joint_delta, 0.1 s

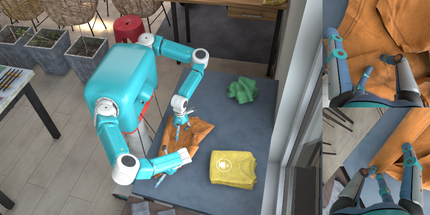R joints 78 70 -98 109 114 -83 47, 299 -320 40, -57 0 -82, 82 0 -57, 0, tips 0 -6 125, 75 0 122, 0 5 128, -85 0 117. L joints 82 18 -86 104 -102 79 103, 316 -19 16, -1 -1 -100, 100 -1 -1, 28, tips 0 20 123, 93 0 111, 0 -21 123, -93 0 111. Torso joints 412. Base. Camera 697 -1001 1369, -30 60 -74, 94 32 -12

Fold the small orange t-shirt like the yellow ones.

Rt500535468i500500500m500449448r500500500 L498499498498498499500499t500499500i503500497m500501500r497500497 B500500500
